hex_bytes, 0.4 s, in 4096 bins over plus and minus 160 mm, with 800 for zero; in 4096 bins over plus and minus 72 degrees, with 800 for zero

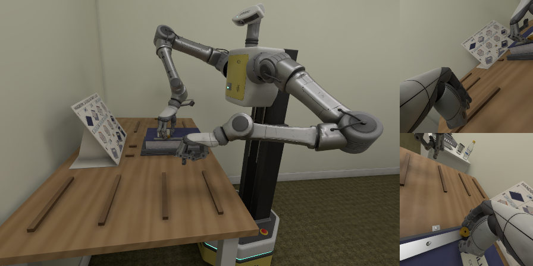R -145 334 960, -1 100 1, -55 1 -84, 33, tips 15 26 134, 25 75 135, 6 75 135, -11 44 71. L -35 317 629, -38 93 2, 92 38 -6, 0, tips 22 -47 87, 19 -52 134, 6 -47 80, -11 -43 72. Base. Camera 1180, 2 31 95, 100 -6 0

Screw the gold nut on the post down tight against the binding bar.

80880A7FD7FF8017FCAF08008008008008008008008008008008008007FC802802800800800FFF800800800800800800800800800800800800800800800
